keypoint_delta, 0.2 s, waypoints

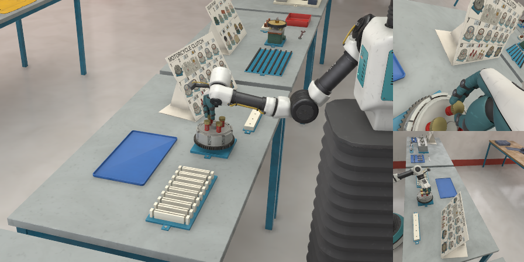R 58 929 1888, -1 100 0, -17 0 98, 12, tips 4 33 122, 24 54 124, 9 65 126, -10 42 57, -21 40 52. Base. Camera 1054, 0 47 88, 100 -1 0

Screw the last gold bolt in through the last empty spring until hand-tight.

R504501502493499511512499490t520531487i497490496m496476488r500501499l500501499 B500500500
